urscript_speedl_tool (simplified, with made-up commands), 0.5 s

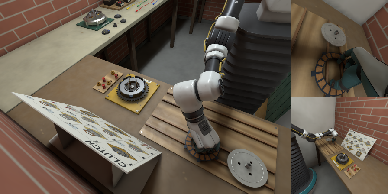R 175 538 219, 0 100 0, 55 0 -84, 28, tips 17 13 125, 21 77 125, 6 35 76, -9 33 67, -20 32 66. Base. Camera 558, -4 76 65, 100 6 0

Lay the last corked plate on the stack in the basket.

speedl(in_tool([0.000, 0.000, -0.054, 0.00, 0.00, 0.00]), a=5)
rq_move(94)
set_thumb([0.000, 0.000, 0.000])
set_index([0.000, 0.000, 0.000])
set_middle([0.000, 0.000, 0.000])
set_ring([0.000, 0.000, 0.000])
set_little([0.000, 0.000, 0.000])
set_base([0.000, 0.000, 0.000])
